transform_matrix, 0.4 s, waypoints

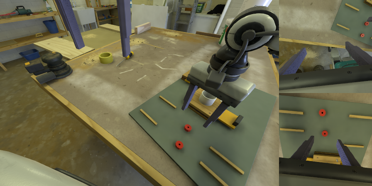R 420 -79 987, 2 1 -100, 55 83 2, 74. L 384 215 1190, 0 0 -100, 0 -100 0, 128. Base. Camera 147 27 1299, 68 24 -69, 33 -94 0
right matrix: -0.835 0.551 0.017 0.420 0.551 0.835 0.010 -0.079 -0.008 0.018 -1.000 0.987; gripper: 0.074
left matrix: 1.000 0.000 0.000 0.384 0.000 -1.000 0.000 0.215 0.000 0.000 -1.000 1.190; gripper: 0.128
base: 0.000 0.000 0.000

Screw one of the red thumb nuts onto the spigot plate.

right matrix: -0.870 0.494 -0.006 0.415 0.494 0.870 0.002 -0.076 0.006 -0.001 -1.000 0.944
left matrix: 1.000 0.000 0.000 0.385 0.000 -1.000 0.000 0.215 0.000 0.000 -1.000 1.190
